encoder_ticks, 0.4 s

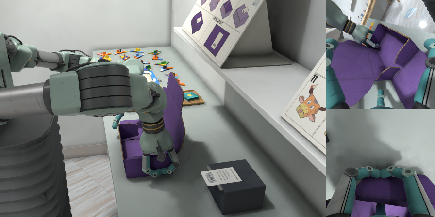R joints 105 19 -123 98 -107 70 85, 527 -87 772, 14 -2 -99, -87 47 -13, 5, tips 0 -7 132, 6 3 131, -15 9 132. L joints 49 53 -53 98 -69 66 153, 489 130 847, 5 -94 -35, -87 13 -47, 142, tips 0 101 134, 87 -50 134, -87 -50 135. Torso joints 236. Base. Camera 413 -901 1386, 13 89 -44, 99 -14 1
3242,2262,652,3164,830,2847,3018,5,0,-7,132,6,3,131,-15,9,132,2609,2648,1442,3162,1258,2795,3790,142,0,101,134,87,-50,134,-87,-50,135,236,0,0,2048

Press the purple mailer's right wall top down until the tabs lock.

3252,2283,648,3228,804,2846,3065,0,0,2,124,-7,-4,120,-2,1,122,2586,2669,1445,3223,1257,2755,3827,142,0,101,134,87,-50,134,-87,-51,135,236,16,5,2048
